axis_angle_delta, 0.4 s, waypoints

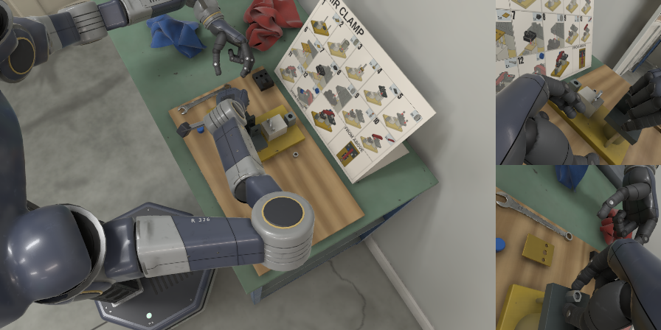R 463 54 117, 20 -7 -98, 31 95 -1, 8, tips 16 31 124, 16 63 125, 7 45 64, -10 42 57, -22 41 52. L 517 173 139, -49 -74 -46, -83 56 0, 51, tips 15 -14 124, 23 -79 125, 7 -80 126, -10 -40 65, -21 -39 59. Base. Camera 267 -411 1049, 16 33 -93, 88 -48 -2

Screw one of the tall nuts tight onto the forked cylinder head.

right position: 0.2 0.0 0.1; rotation: 0.01 0.01 1.00 17.3; gripper: 0.7; thumb: 0.0 0.1 0.0; index: 0.0 -0.1 0.0; middle: 0.0 -0.1 -0.1; ring: 0.0 0.0 0.0; little: 0.1 -0.1 0.0
left position: 0.0 0.1 0.0; gripper: 5.0; thumb: 0.0 0.0 0.0; ring: 0.0 0.0 0.0; little: 0.0 0.0 0.0
base: 0.0 0.0 0.0
